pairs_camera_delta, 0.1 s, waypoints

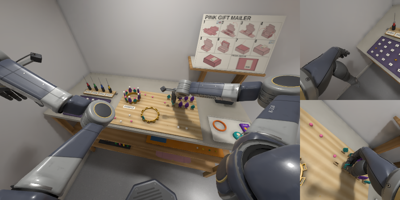R 168 6 723, 0 70 71, 13 -71 69, 0, tips 15 39 124, 23 53 125, 6 53 125, -10 40 61, -21 39 55. L -509 -1 443, 0 71 71, 89 32 -32, 96, tips 15 12 123, 21 -106 124, 4 -106 125, -13 -107 122, -28 -104 102. Base. Camera 594, 0 -70 -71

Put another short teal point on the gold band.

R: position x=-67 y=+3 z=-18 rotation rx=+0.7 ry=-14.1 rz=-13.3 thumb thumb_x=+2 thumb_y=+15 thumb_z=-6 index index_x=-2 index_y=-8 index_z=-3 middle middle_x=+0 middle_y=-7 middle_z=-4 ring ring_x=+0 ring_y=+0 ring_z=-3 little little_x=+0 little_y=+0 little_z=-2 | L: position x=+0 y=+0 z=+0 | base forward=+0 left=-1 turn_left=+0.0
